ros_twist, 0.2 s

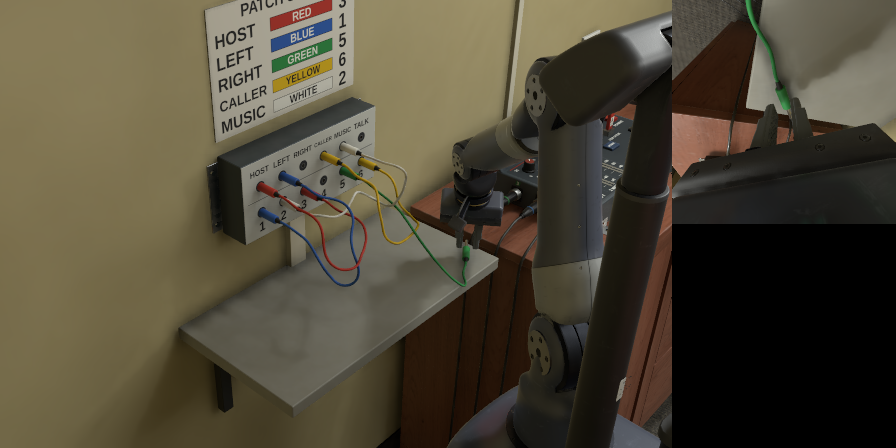R 431 -216 42, 18 -22 -96, 78 62 0, 20. Camera -412 912 953, 62 -58 -53, -68 -73 0

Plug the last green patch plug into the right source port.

twist: {linear: {x: 0.000, y: 0.000, z: 0.000}, angular: {x: 0.00, y: 0.00, z: 0.00}}
gripper: {position: 0.025}
